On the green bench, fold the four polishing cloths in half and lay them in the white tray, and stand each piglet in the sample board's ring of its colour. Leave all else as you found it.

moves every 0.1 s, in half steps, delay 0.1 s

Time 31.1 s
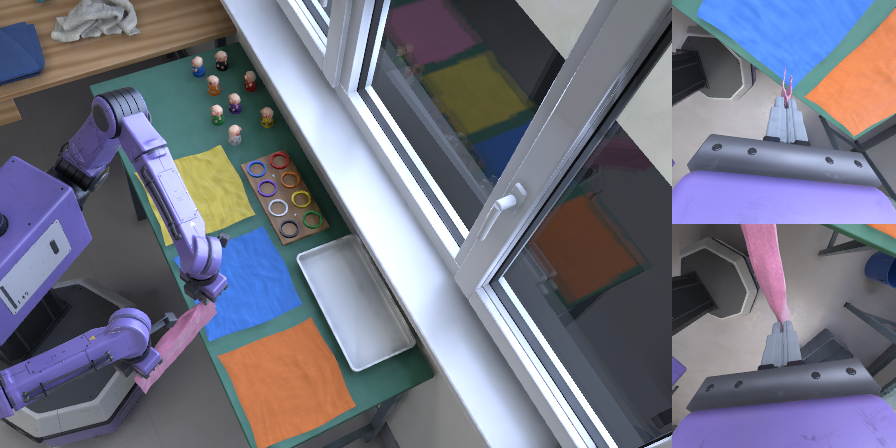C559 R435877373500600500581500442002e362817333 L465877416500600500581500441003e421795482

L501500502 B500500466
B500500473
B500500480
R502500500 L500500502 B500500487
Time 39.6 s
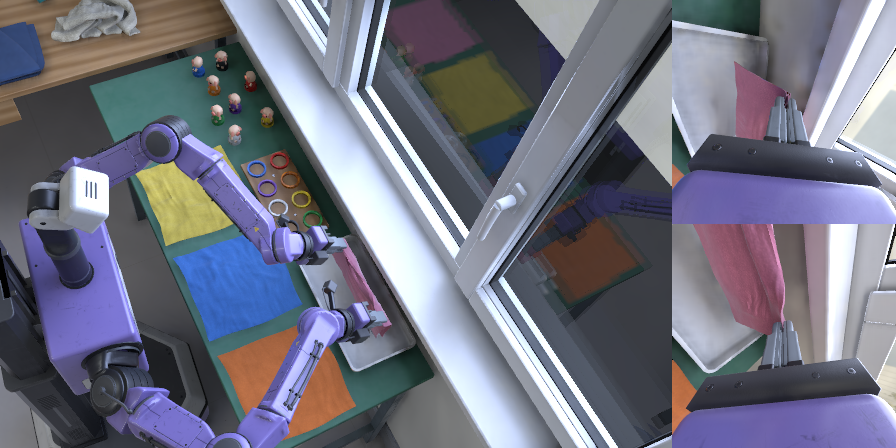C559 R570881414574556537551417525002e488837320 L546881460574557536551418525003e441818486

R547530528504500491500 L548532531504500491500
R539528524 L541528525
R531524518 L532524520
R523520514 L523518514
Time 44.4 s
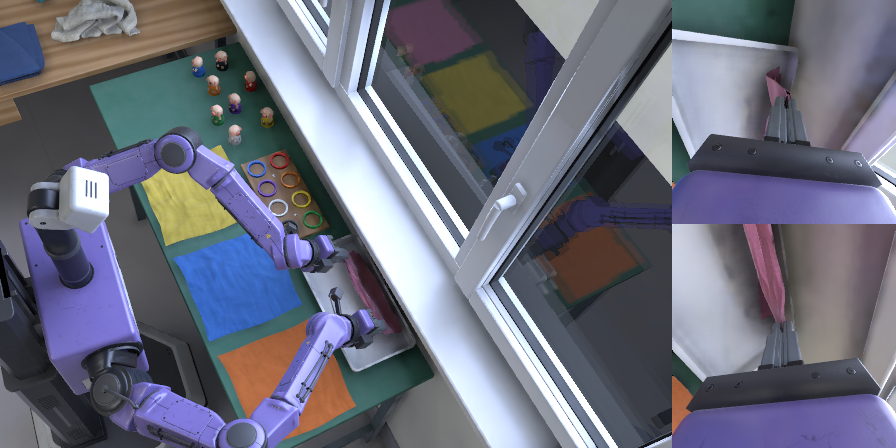C559 R571900415567567533560426530002e493840327 L548900461567567533560426529003e447828486

R472530487488500522500 L472530487490500522500
R472530487488500524500 L472530487488500522500
R473530485488500524500 L473532485488500524500
R473530485490500522500 L473532485488500522500e507522514
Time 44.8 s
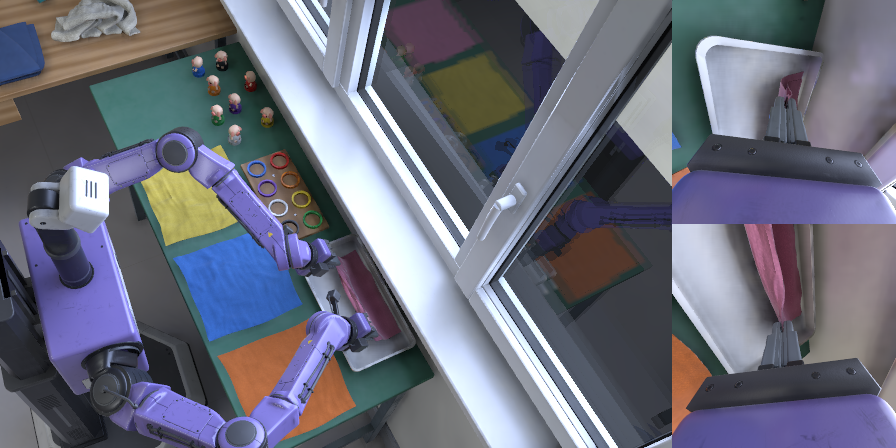C559 R566905412557577528569436534002e493838328 L543905459558577528569436534003e448829488

R472530487490500522500 L473530485490500522500
R476528488491500520500 L476526488491500520500
R478524490492500516500 L480522491492500516500
R484518492493500513500 L484518492493500513500
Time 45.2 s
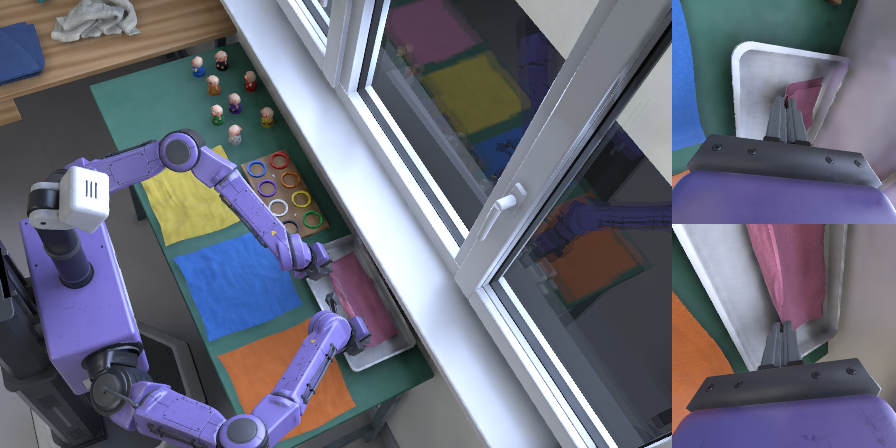C559 R561910410547585523576448538002e494838329 L538910457547585523577448537003e449832489

R487512493496500509500 L487514495496500509500
hold
R496504499499500504500 L496504499499500504500
hold
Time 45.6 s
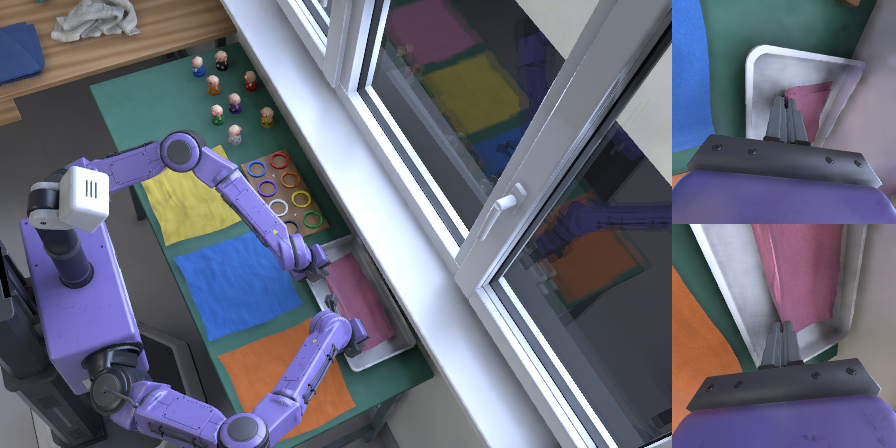C559 R560912409543588521579452539002e494838329 L536913456543588521579453539003e449834490

R500500500
hold
R500498500500500500516 L500500500500500500514
hold
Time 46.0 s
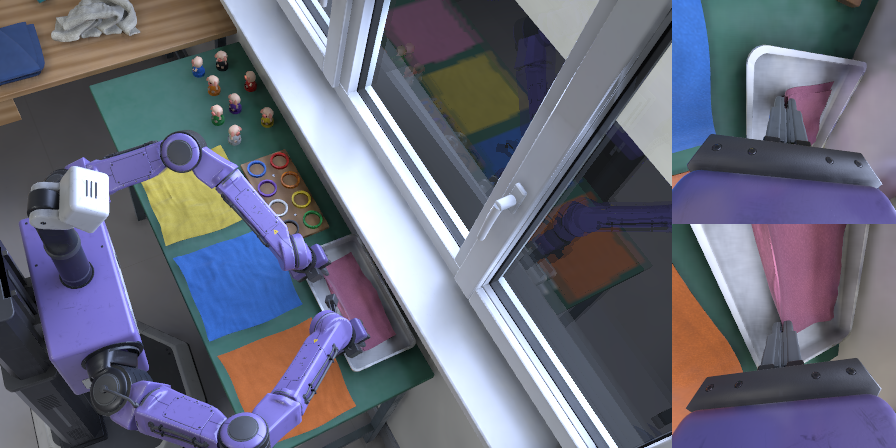C559 R560913409542588521579453539003e494838329 L536913456542588521579453539003e449834490

hold
hold
R500500500
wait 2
R498494500 L499492498
R494486499 L495484497
R487472495 L489470493
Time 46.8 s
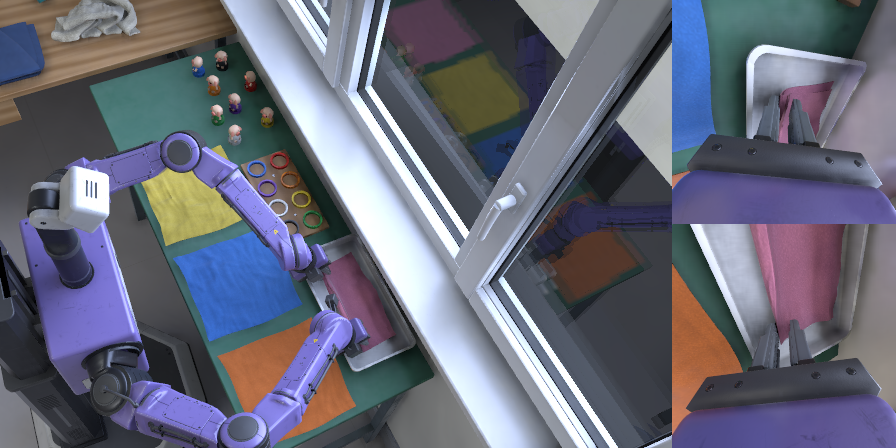C559 R559912409542588521579453539018e494838329 L536912456542588521579453539017e449834490

R480458491 L480458491
R471442484497500505500 L470442486497500505500
R461434482495500513504 L461434482495500513505e480468514
R453444472491500518500 L453446474491500518500e485476511
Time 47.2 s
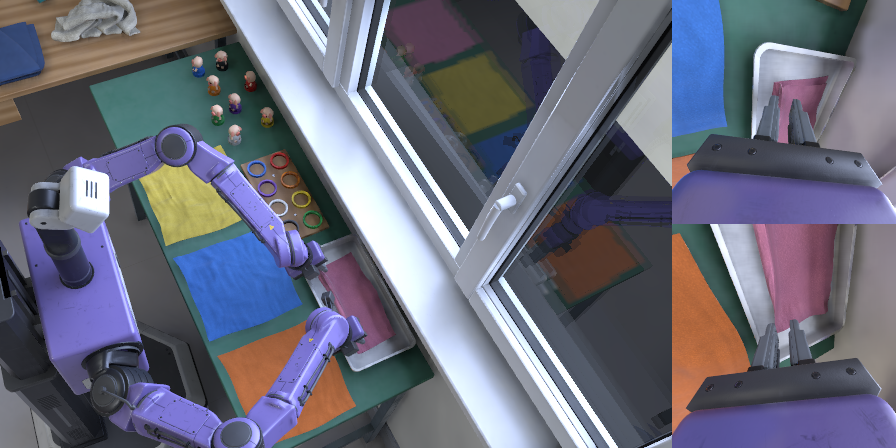C559 R556904407541589520580455540018e492836326 L533904454541589520580455539017e447829491

R450464463488500524504 L450464463490500522508e493488502
R447486448487500526500 L447486448488500524500
R446498435487500526505 L447496433487498526505
R442506417487500526500 L444504420487498526500
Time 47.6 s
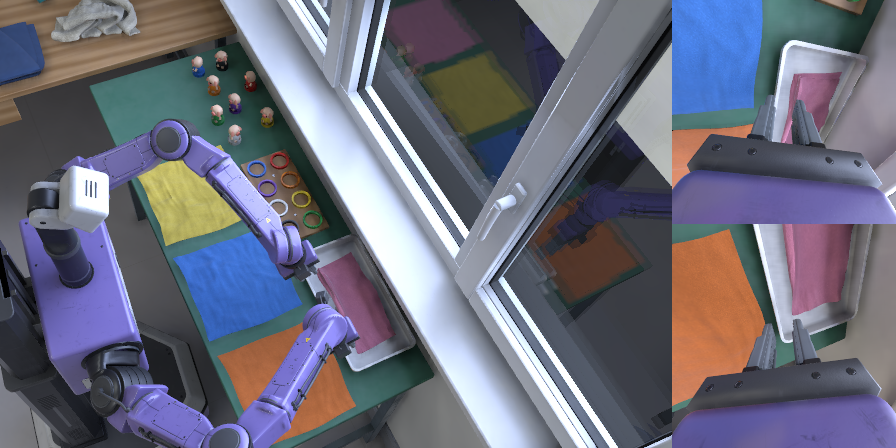C559 R547898400529595514585468542032e488832322 L524898447529595514585468542032e445826491

R441508407487500526504e465522442 L441508407489500526504
R437514389487500526500e456532431 L438514394487500526500
R437518381487500526503 L437518383487500526503
R441522382488500524500 L441520384488500524500e519524441
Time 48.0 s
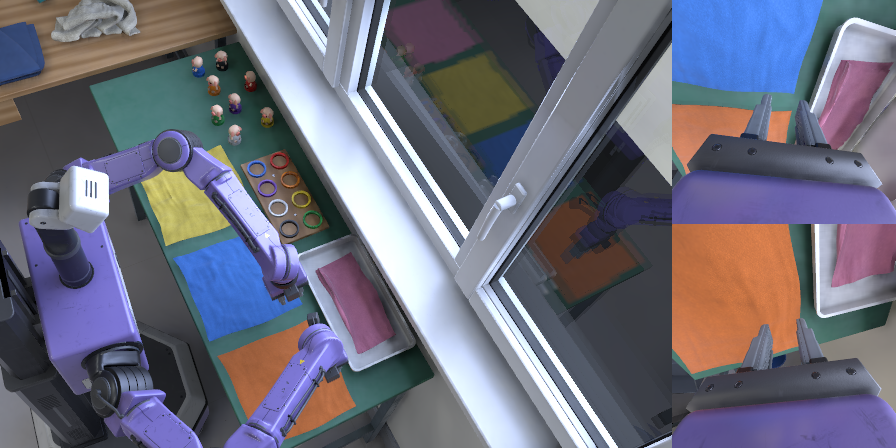C559 R537900383515599507588484544038e482835312 L514900430514599507589485544039e447826485

R448522394488500522500 L448520394491500520500e517526440
R458520413491498518500 L460518414492498516500e515526450
R470518433492498515500 L472516433493498511500
R482512458 L483510461496500507500
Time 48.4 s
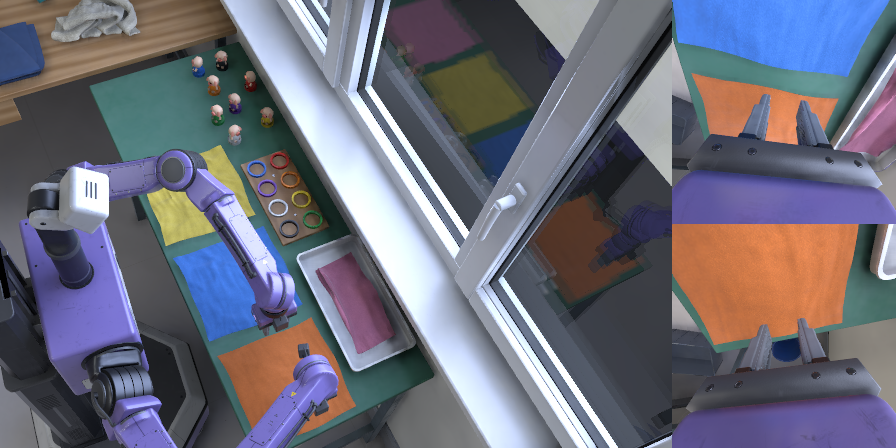C559 R529903365503600502589496545038e473843301 L505903412502600501589498545038e450830474

hold
hold
L500500500
hold
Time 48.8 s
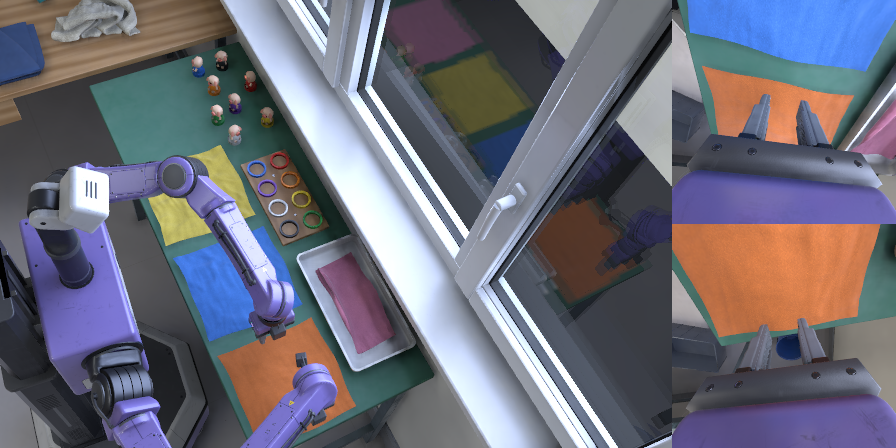C559 R527904361500600500589499545038e471847299 L504904408500600500589500545038e451832471

L500502500
R499508498 L500508500
R499518498500502500500 L500518500
R499532498 L500532498
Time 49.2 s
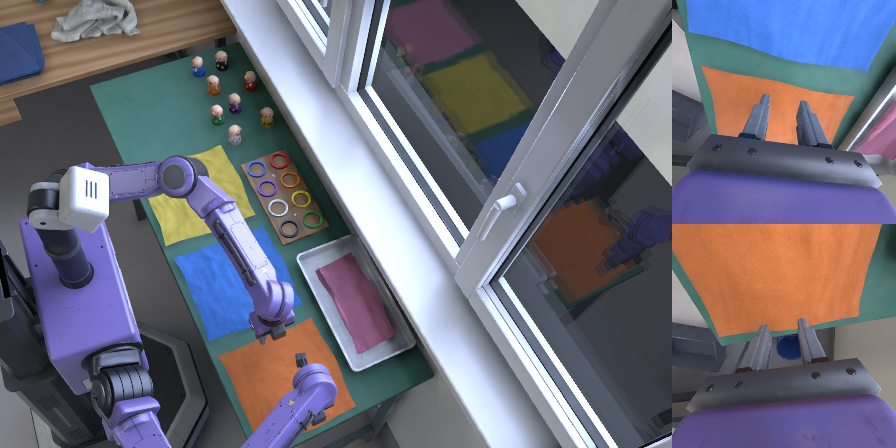C559 R527905361500600500589500545038e471847299 L504905408500600500589500545038e451832471

R500540498500502500500 L503540497500502500500
R501542496 L503542497
R501538496500502500500 L502536499
R500528498 L500530498
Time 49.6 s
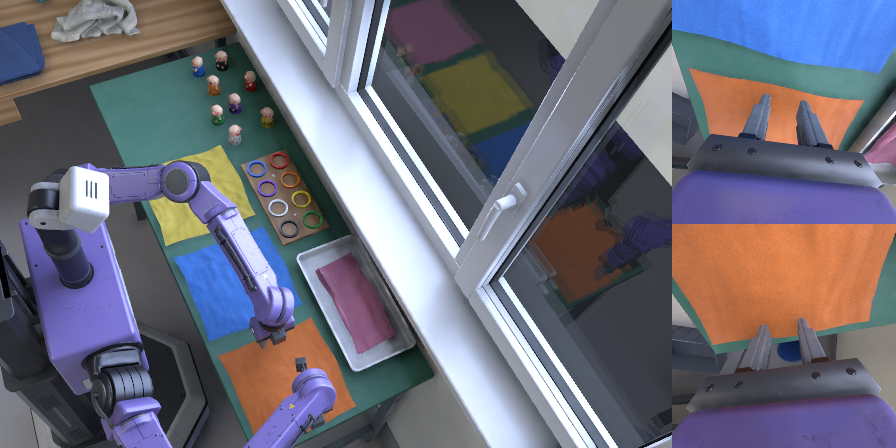C559 R527912360500600500590500544038e471848299 L504912408500600500590500544038e452835470

R498520500 L500520498500502500500
R500512500 L500512498
hold
hold
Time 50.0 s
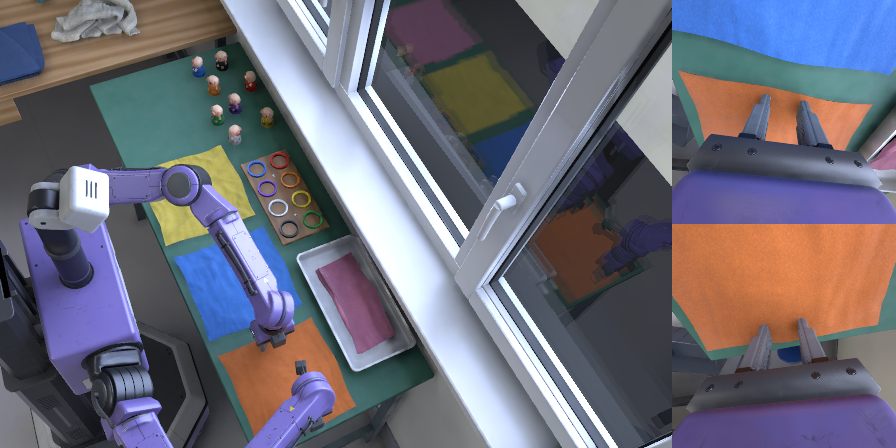C559 R527915360500600500590500544038e471849298 L504915407499600500590500543038e453837469

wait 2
R500502500 L500502502
R500504500 L500504502
R500506500 L500508500
R500506500 L500508500
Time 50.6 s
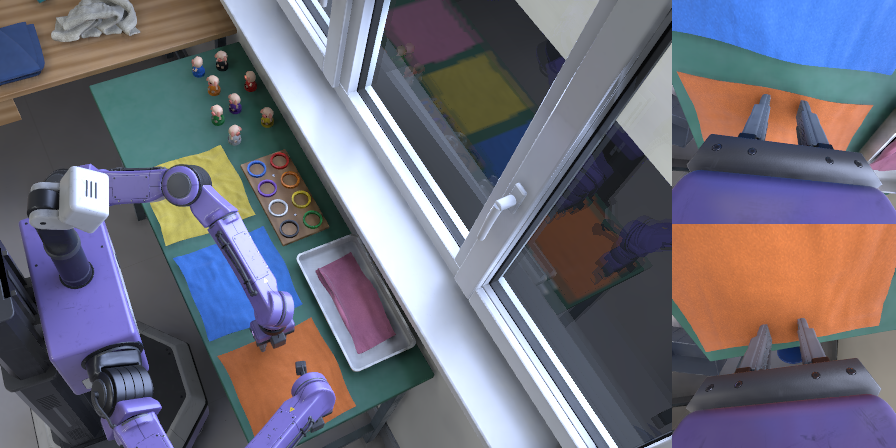C559 R527916360500600500590500544038e471849298 L504916407500600500590500543038e453837469

R500506500 L500508500
R500508500 L500506500
R500508500
L500506500
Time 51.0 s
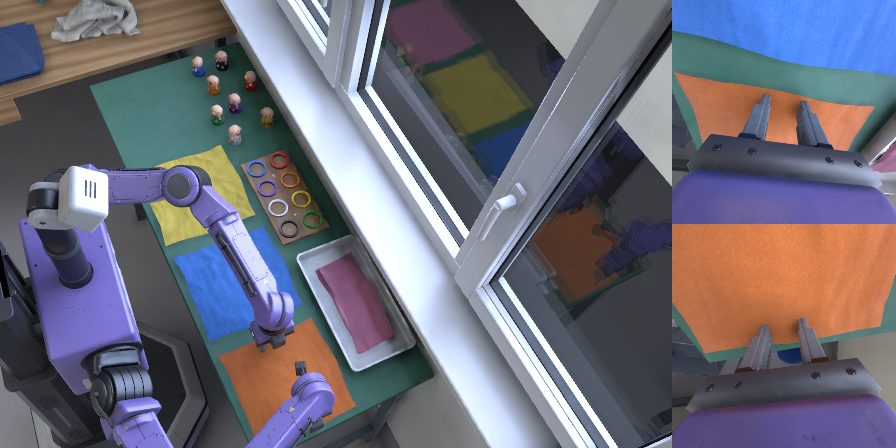C559 R527916360501600500590499544038e471849299 L504917407500600500590500543038e453838469

L500506500500500500500
hold
hold
R500506500500500500497 L500506500500500500497
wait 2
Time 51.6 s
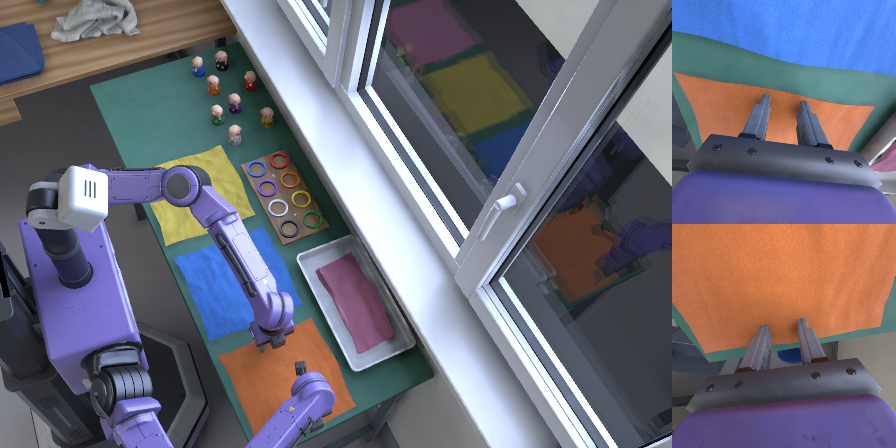C559 R527916360500600500590500544036e471849299 L504917407500600500590500543038e453838469

L502506500500500500497
R500506500502500500494 L502506500500500500494
hold
R502506500502500500494 L502506500500500500494
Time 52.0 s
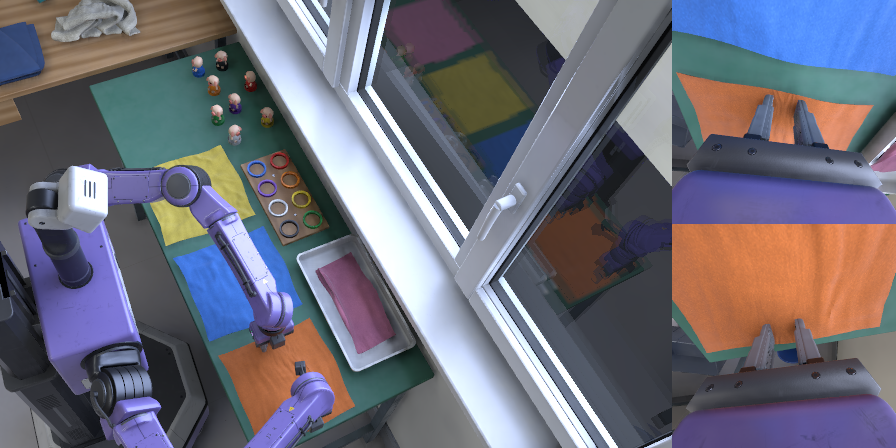C559 R527916360501600500590500544031e471849299 L504917407500600500590500543031e453838469

hold
R502508500500500500494 L502506500500500500494
R502506500
R502506500500500500494 L502506500500500500494
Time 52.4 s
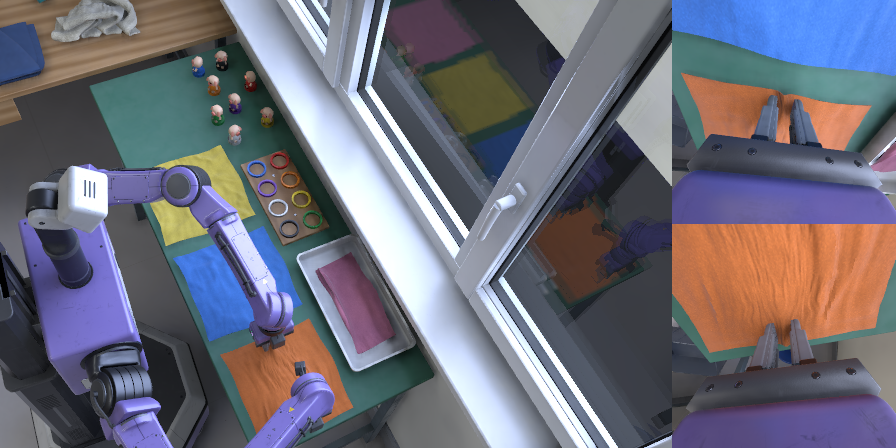C559 R527916360500600500590500544021e471849299 L504917407500600500590500543021e453838469

hold
R502506500500500500494 L501506502500500500494
hold
R500508500500500500497 L501508502500500500497
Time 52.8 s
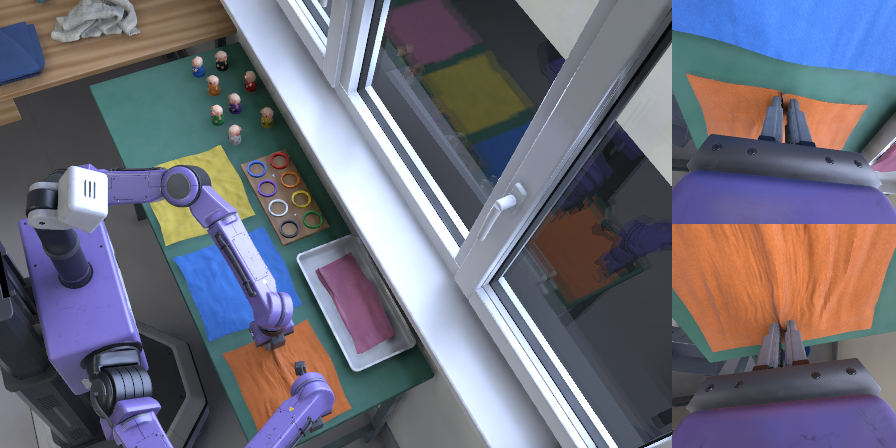C559 R527916360501600500590500544010e471849299 L504917407500600500590500543011e453838469

hold
R500506500 L502506500
R500506500501502502495
L502506500500500500495
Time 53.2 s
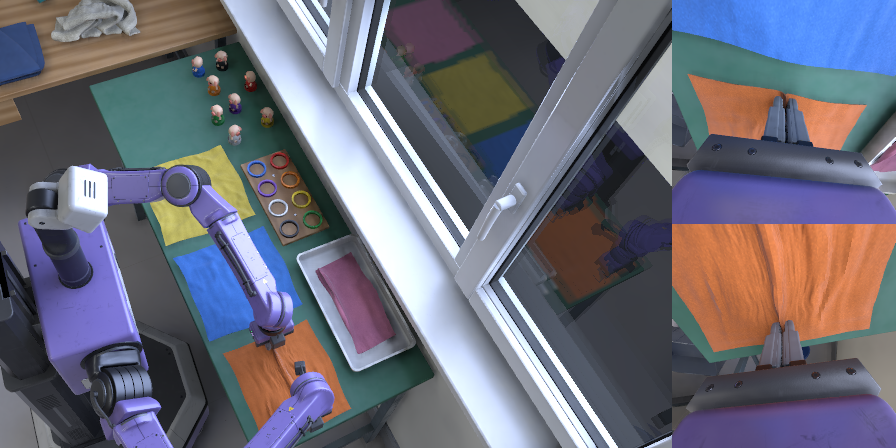C559 R527916360501600500590499544006e471849299 L504917407500600500590500544007e453838469

hold
R500508500500500500500
hold
hold
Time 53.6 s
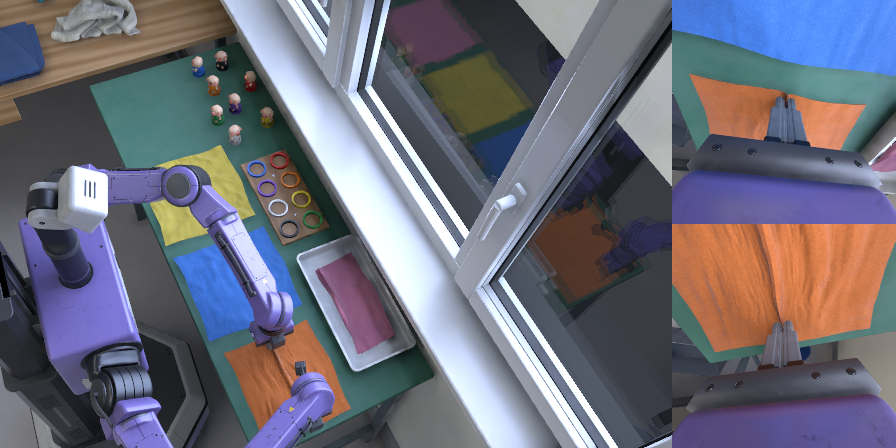C559 R527916360501600500590499543002e471849299 L504917407500600500590500544002e453838469

hold
R502502500 L502502500
R502494500 L500494500
R502484500500500502500 L500482500
R500470500 L500470500
R498454500 L500454502
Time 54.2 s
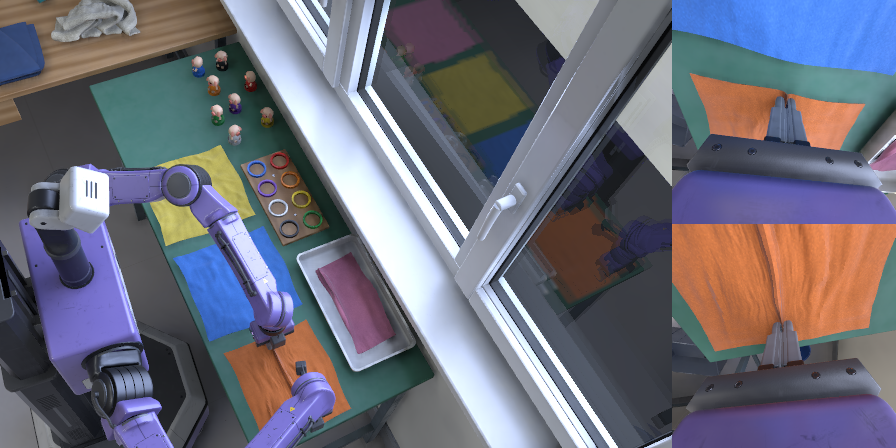C559 R527916360500600500590500543002e471849299 L504916407500600500590500544002e453837469

R498444500 L500444502502500500500
R500436500501500502500 L500436500
R500432500 L500430500
R500424500500500498500e496492499 L500424500500500498500e489472501
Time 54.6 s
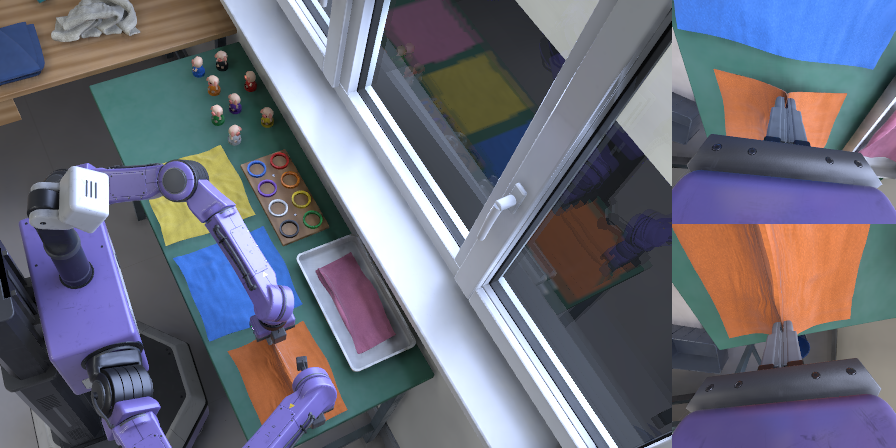C559 R527907360500600500590500544002e470848298 L504907407500600500590500544002e451832469

R500418500501500496500e495496497 L500418500501500496500
R502416500502500492500e497502497 L500416500504500493500
R503420505504500491500 L501420504506500491500
R510428519508500484500 L510426519508500484500
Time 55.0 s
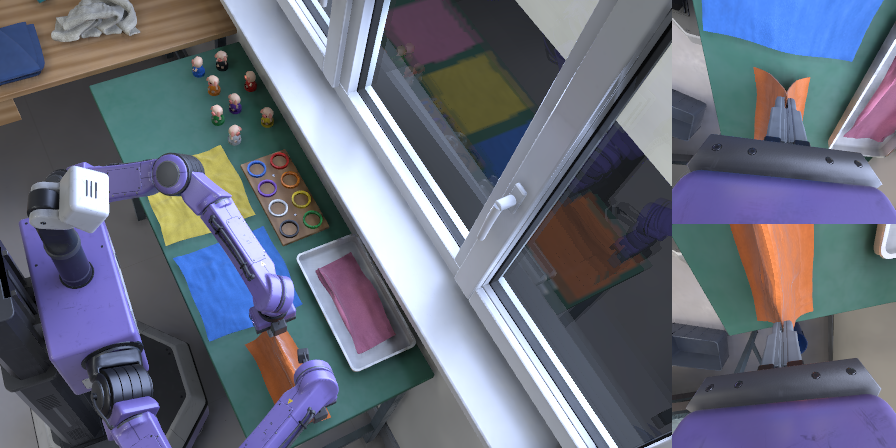C559 R527893360502600501590498544002e470847298 L505893407502600501590497543002e448827469

R520432536512500476500 L520432536510500476500
R531442557514500470500 L529442557514500470500
R538452569515500465500 L538452571517500467500
R541468576517500465500 L541468576517500465500e476468539
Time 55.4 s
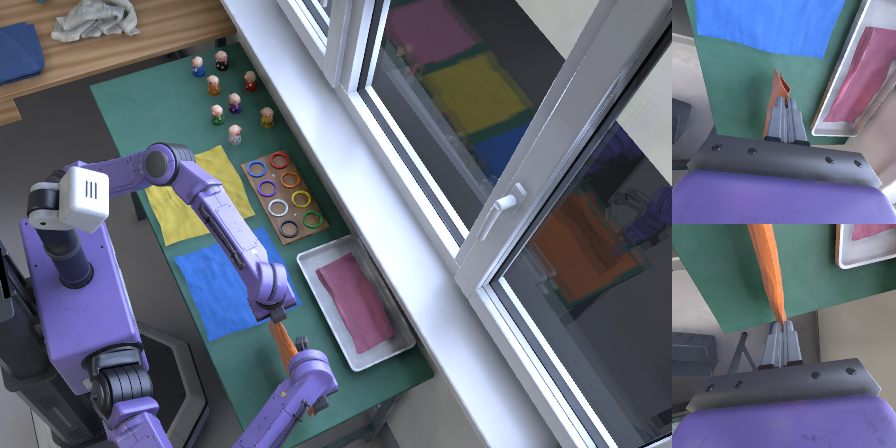C559 R530881365514599507589484543002e470844299 L507880412515599507589483543002e444818471

R543484577517500465500 L543482577517500465500
R544494581519500466500 L542492579517500465500
R545496584517498465500 L543496583517500467500
R546498586517498465500 L544496585517500467500
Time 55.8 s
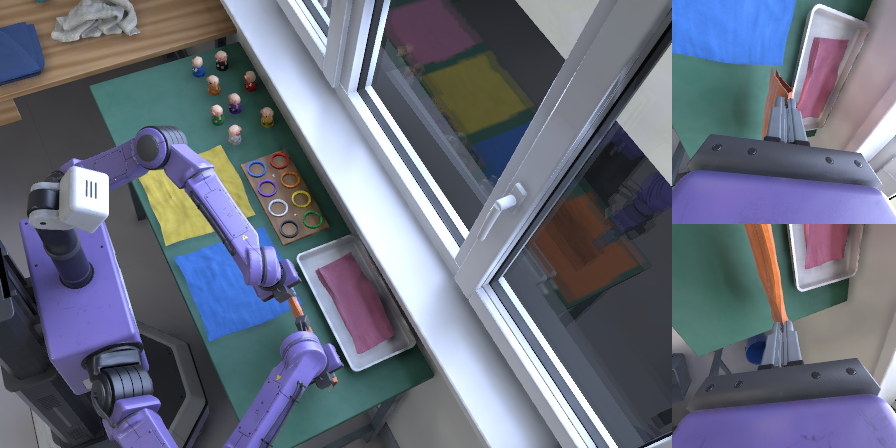C559 R538876379534593516583462540002e472841302 L515876426535592517583461540002e439813478

R548496588517500465500 L546496588517500467500e484488539
R548498586517500465500 L548496586517500467500e487492536
R551498585517500467500 L549496583514498468500e490496531
R553500577517498467500 L553498575514500468500e493498521
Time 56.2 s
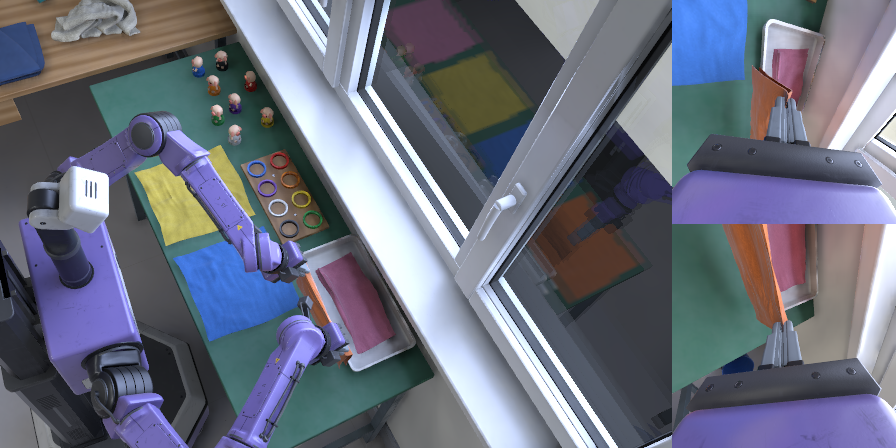C559 R546876394552582525574443536002e477837307 L523876441552581526573442535002e436811485

R557500568516498469500 L555498568514500468500e497502512
R564504557517500467500 L562504557516500469500e508510502
R570510549517500467500 L568510548517500467500
R572520541516500469500 L573518539516500469500
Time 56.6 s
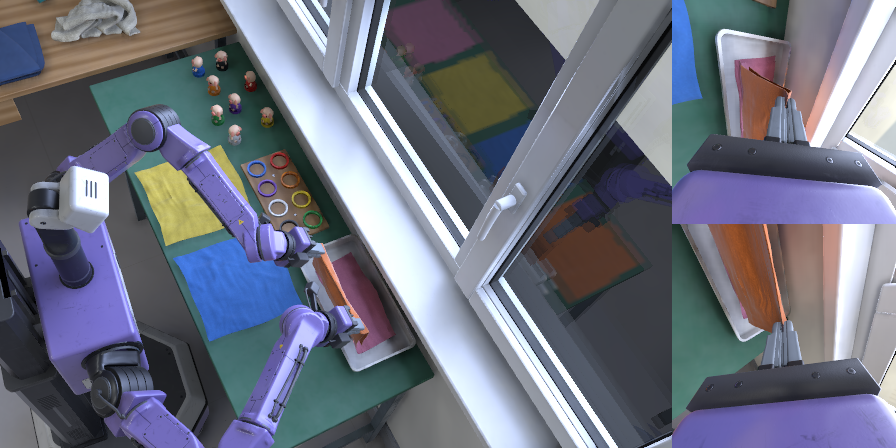C559 R555875406565568532561427530002e482835313 L532876453566568533561426529002e436811487

R572526535514500470500 L572522533513500472500
R565528529510500478500 L565524529510500478500
R557528527508500484500 L556524524506500485500e529536493
R550526523 L546524522504500491500
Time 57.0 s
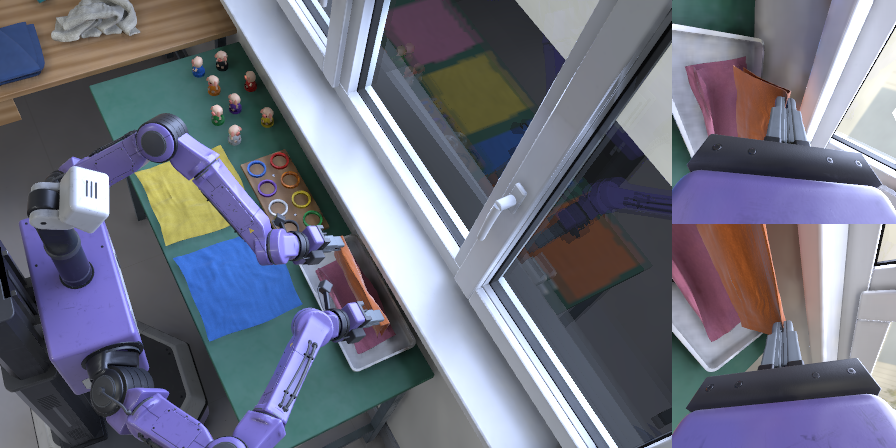C559 R568879413576553537548415523002e488837319 L545879460576553538548415523002e440816484

R544524521504500493500 L542524521503500495500
R541524519 L538524520503500495500
R535524517501500496500 L534522519
R528520513501500496500 L527520515
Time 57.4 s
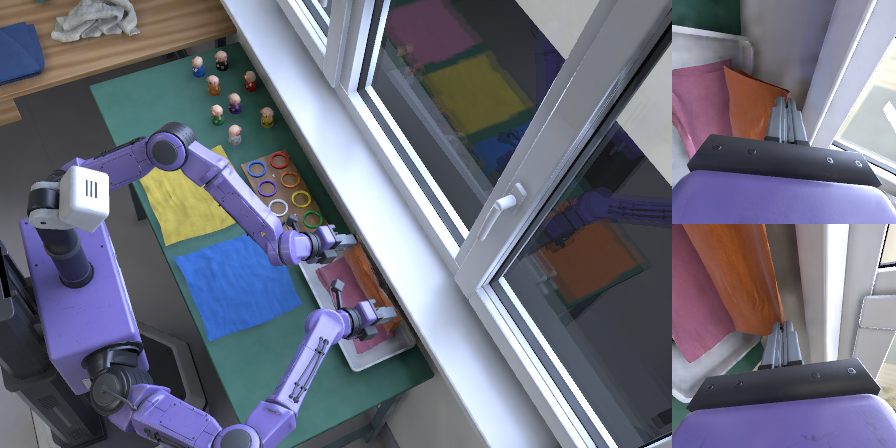C559 R576883417578549539544413521002e492839325 L553883464578548539544413521002e445822483

R520518511 L520516511
R513512507 L513512507
R509508504 L509508504
L505504503500500498500
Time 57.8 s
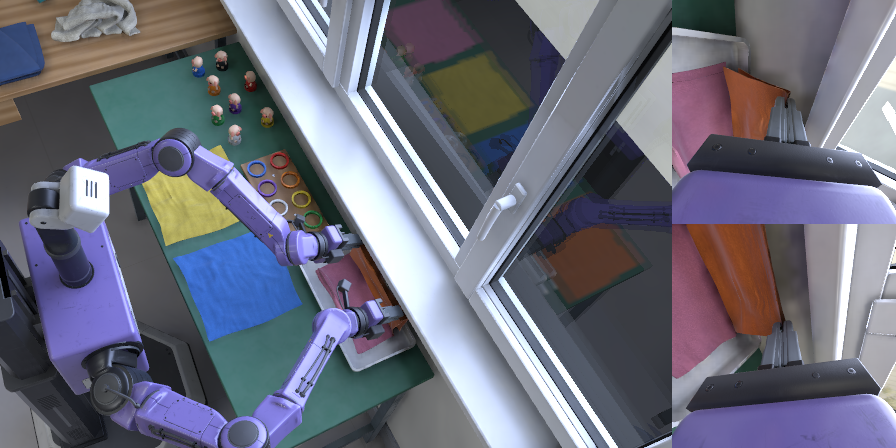C559 R580887420579548539543412521002e494840328 L557886466579548539543412520002e447825483

R502502500
hold
hold
hold
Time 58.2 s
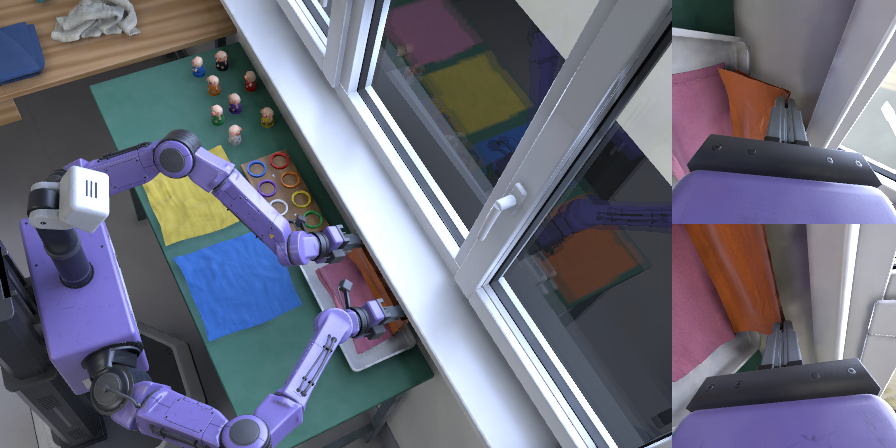C559 R581887420579548539543412521002e495841329 L558887467579547539542412520002e447826482

hold
hold
hold
hold
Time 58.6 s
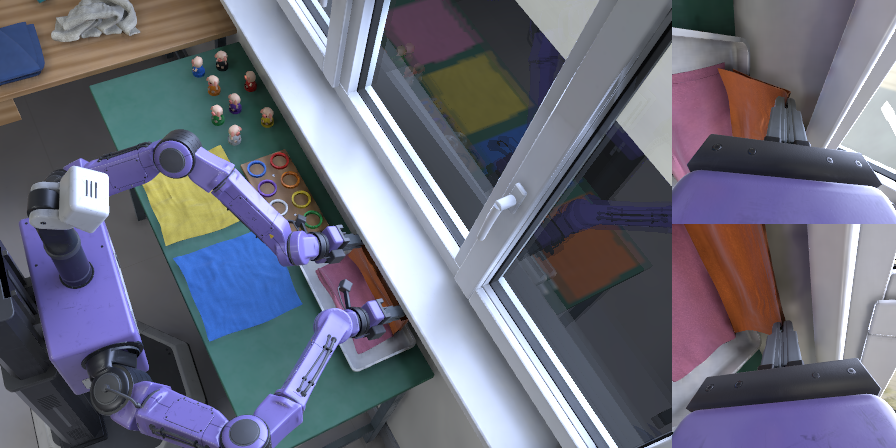C559 R581887420579548539543412521002e495841329 L558887467579547539542412520002e447826482

hold
hold
R495502497500500502500 L493504496498500501500
R487506493497500503500 L487508495497500505500
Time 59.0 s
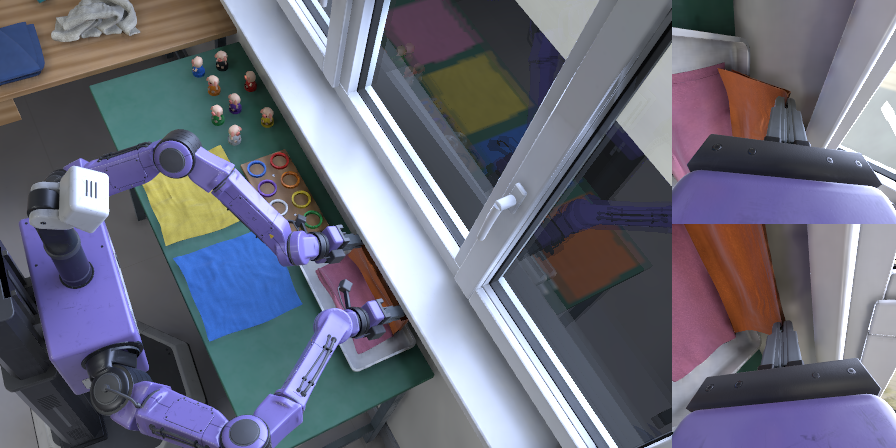C559 R581888420579548539543412521002e495841329 L558887467579547539542412520002e447826482

R478512488496500507500 L478514490494500509500
R472518487493500511500 L472520487493500513500e497498514
R470524486492500515500 L469526484492500515500
R471528484492500516500 L468532486492500516500
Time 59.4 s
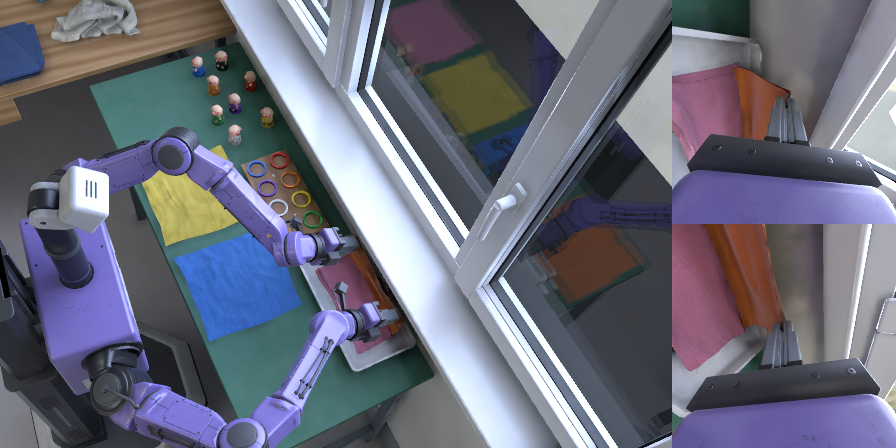C559 R577890418576552538547415523002e494840327 L554890465576553538547415523002e447825483

R471532484491500518500 L469532484492500516500
R471534484491500518500 L471534484491500518500
R471534484491500518500 L471532484491500518500
R470534486491500520500 L472532487491500520500
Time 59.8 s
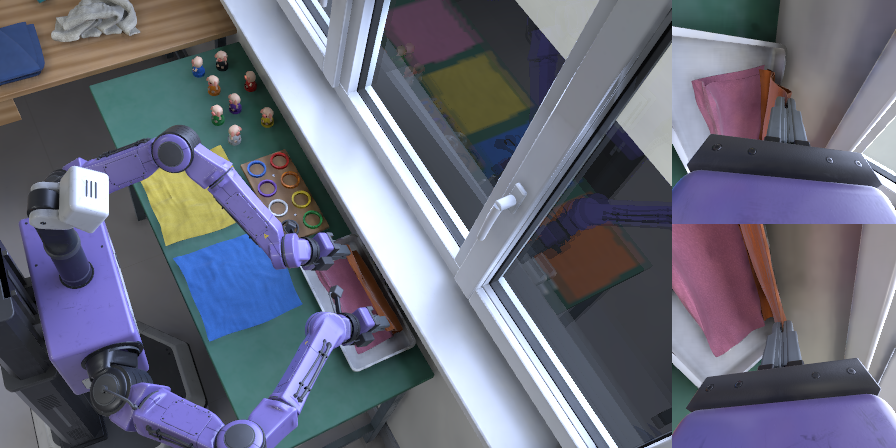C559 R572895415570562535556422527002e493839326 L548895462570562535556422528002e446825485

R472530487491500520500 L472530487491500520500
R472528487488500522500 L472530487490500522500
R473530485488500522500 L472530487490500522500
R473530485488500522500 L473530485488500522500e504518517
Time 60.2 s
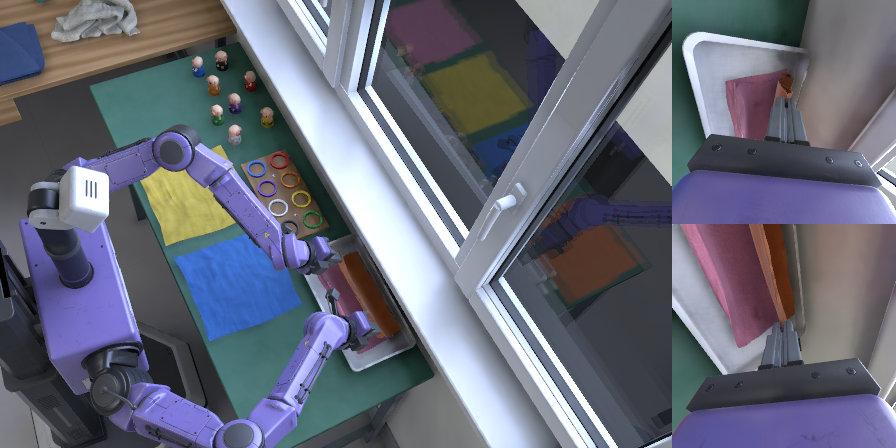C559 R567901413562572531565431532002e492838326 L544901459562572531565431532002e447826486

R473528485490500522500 L473528485488500522500
R472526487490500522500 L472526487488500522500
R472526487490500522500 L474526487490500522500
R474526487488500522500 L474526487490500522500
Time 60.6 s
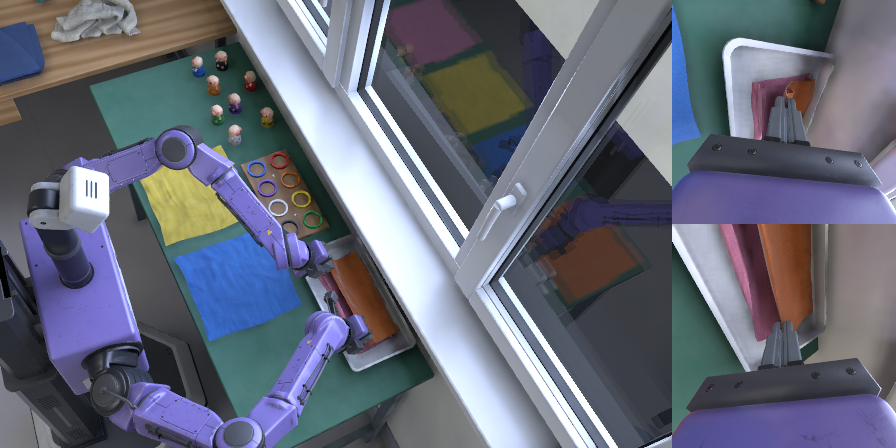C559 R562906410552581526573442536002e492837327 L539906457552582525573442536002e447829489

R478522488489500520500 L476522488491500520500
R480518489492500516500 L480520489492500516500
R484514492495500513500 L484514492493500513500
R487510493496500509500 L489510495496500509500
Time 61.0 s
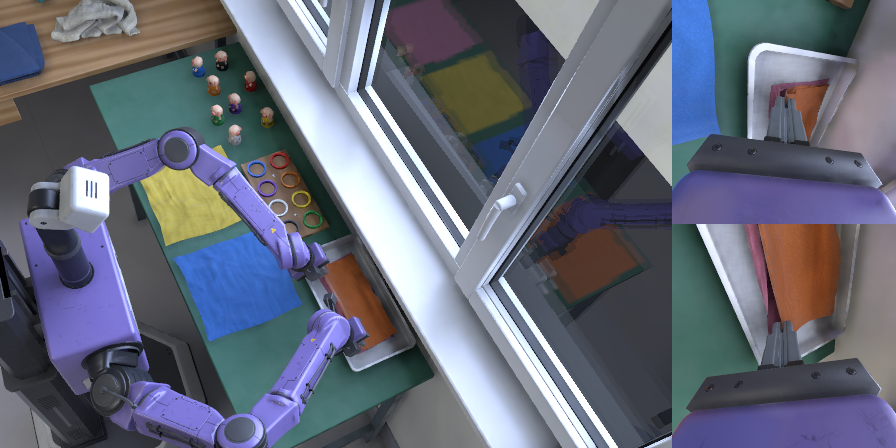C559 R558910408542588521579453539002e493836328 L535910455542588521579453539002e448831490

L493504496
L496502499
R500500500
hold
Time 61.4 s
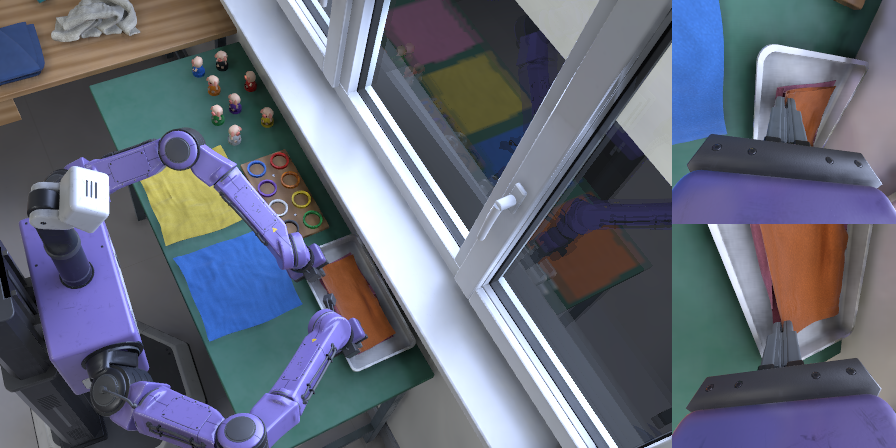C559 R557911407540590519580456540002e493836329 L534911454539590519581456540002e448832490

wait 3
R500500500500500500514 L500500500500500500514
hold
hold
L500500500
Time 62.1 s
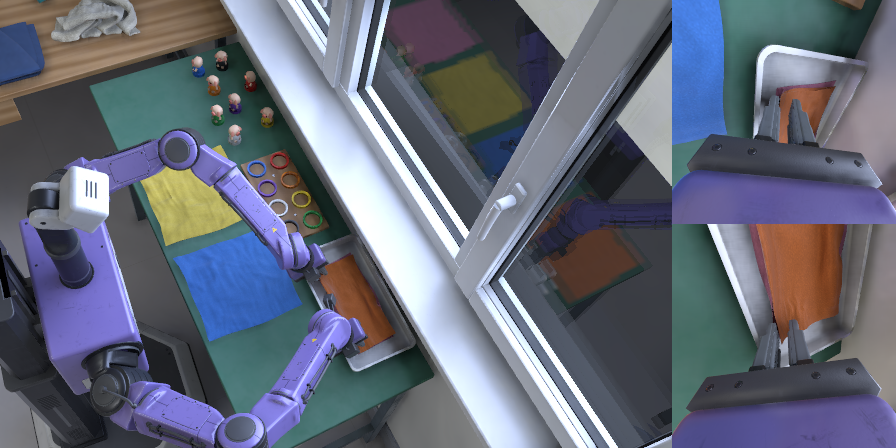C559 R557911407540590519580456540016e493836329 L534911454540590519581456540016e448832490

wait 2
R498494500 L498494500
R495486497 L497486497
R489472495 L491472496
R484462492500500502500 L484462492500500502500
R473450491499500506500 L473450491497500505500e484474513
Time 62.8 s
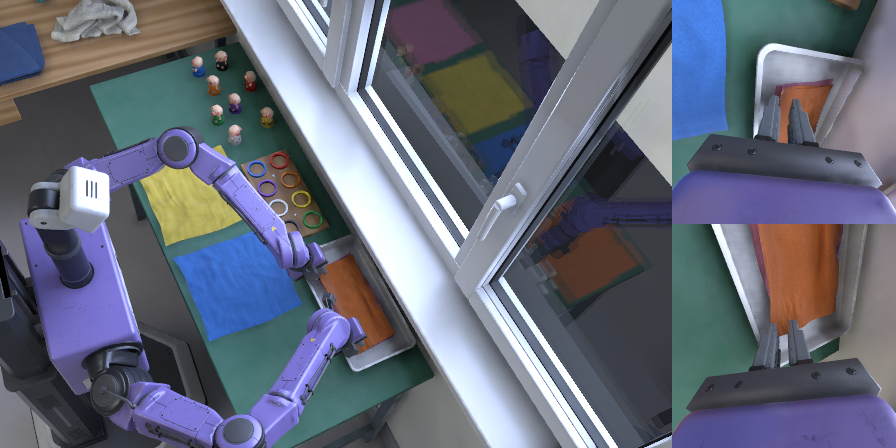C559 R556908407540590520580456540016e492836328 L533908454540590519581456540016e448831490

R465442491496500509505 L463442491496500509505e481472518
R452446492492500515500 L452444494492500515500
R441456497489500518504 L441456497491500518504
R428472507489500520500 L428472507491500520500
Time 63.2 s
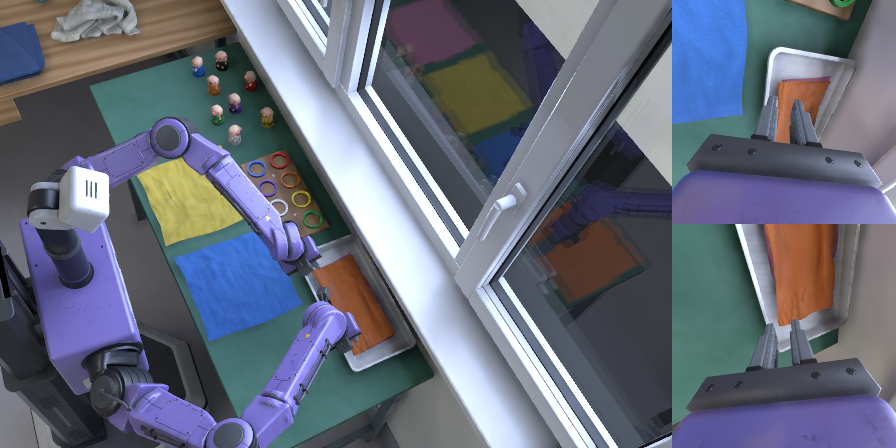C559 R550899405534592517583462541026e489832325 L526898452534593516583462541026e445826493

R417484520491500520505 L417486520490500522505
R404494536491500520500 L404494536490500522500e454482567
R393496547491500520505 L394498545491500520505e446486577
R387498554491500520500 L385500554491500520500
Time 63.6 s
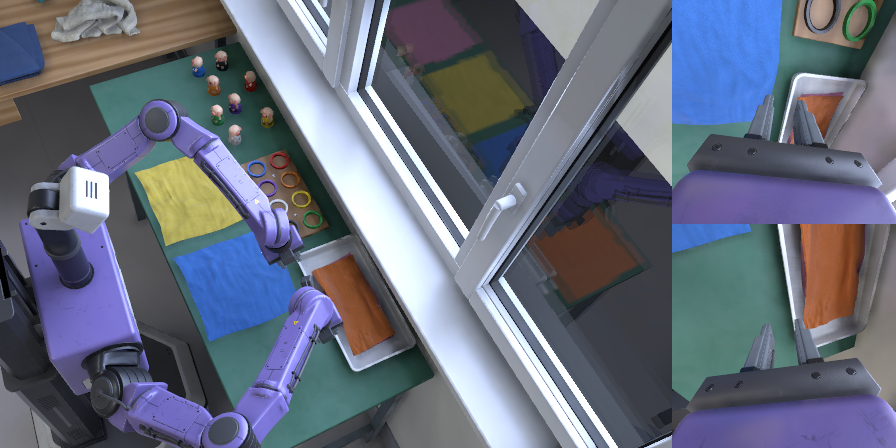C559 R535896409523597511587474543036e488827327 L512896456523597511587475543036e438821501

R385498556491500520504 L383500555491500520504
R386500552491500518500 L385500554491500520500
R392504545491500518500 L391504547491500518500e431500567
R400516537492500516500 L399518541494500517500e440508559
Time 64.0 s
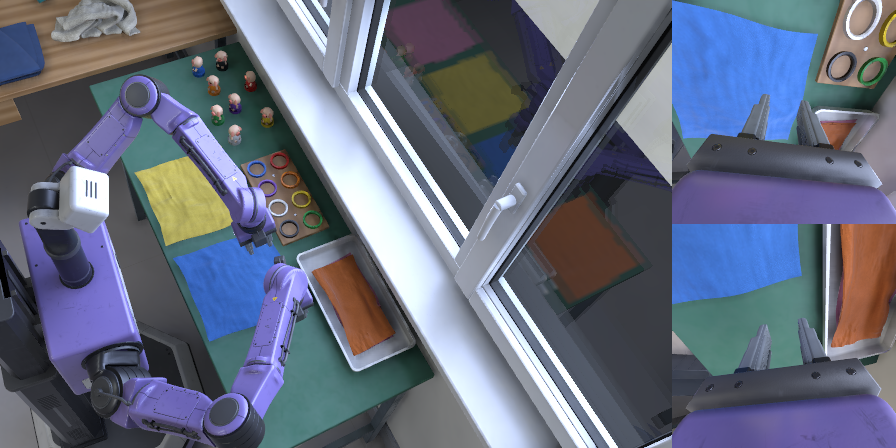C559 R515896418512599506589487544039e489823334 L492895465512599505589487544039e426819515

R410532531494500515500 L407534532494500517500e452516552
R422548522495500513500 L422550524494500515500e467522541
R438556515497500512500 L438556517495500513500e480526532
R454552509498500510500 L454554511
